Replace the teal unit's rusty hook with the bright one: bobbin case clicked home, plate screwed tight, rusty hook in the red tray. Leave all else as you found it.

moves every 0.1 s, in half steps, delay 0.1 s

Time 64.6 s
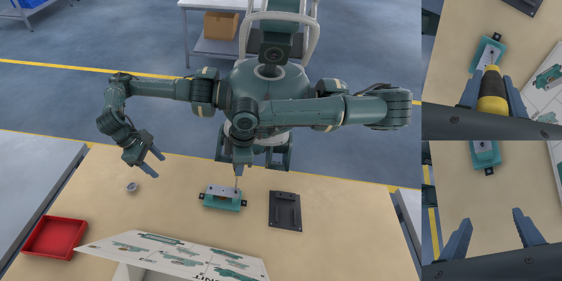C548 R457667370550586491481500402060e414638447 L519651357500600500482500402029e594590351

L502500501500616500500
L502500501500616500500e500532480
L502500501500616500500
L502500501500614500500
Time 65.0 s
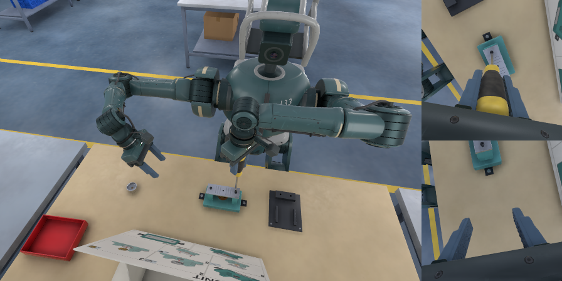C548 R457667371550586491481500402060e414638447 L520651357500600500414500449029e594598346

L502500501502614501500
L503500500502616501500e496530485
L503500500500616500500
L503502500500616500500
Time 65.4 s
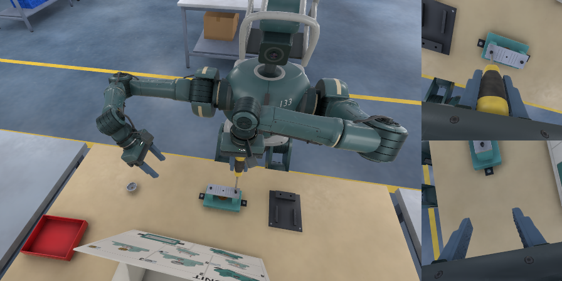C548 R457667370550586491481500402060e414638447 L520651357500600500402499520029e593604343

L502502501500616500500e493528490
L501502498500616500500
L501502498500608500500
L500502500500570500500
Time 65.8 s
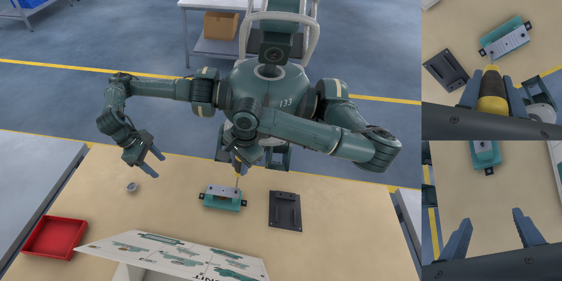C548 R457667371550586491481500402060e414638447 L521652357500600500458500591029e592612340

L500500500500526500500
hold
hold
L500504500500480500500
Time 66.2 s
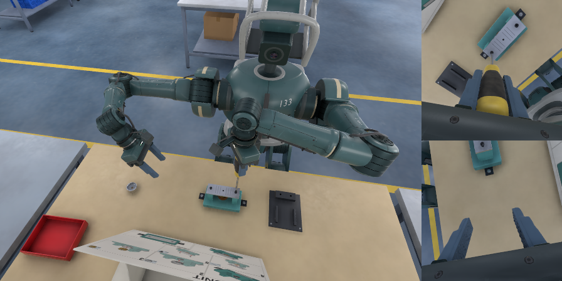C548 R457667370550586491481500402060e414638447 L521652357500600500469500595029e592612340

L500508500500456500500
L499508502500422500500e505480506
L499504502500394500500e507470510
L499504502500380500500
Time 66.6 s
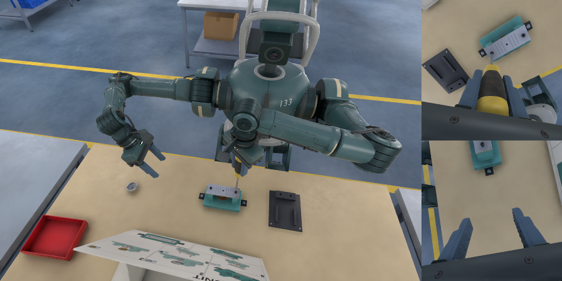C548 R457667371550586491481500402060e414638447 L520652357500600500426500567029e593608341

L497504500500378500500
L497506500500378500500
L497506500500376500500e504466515
L497506500500378500500
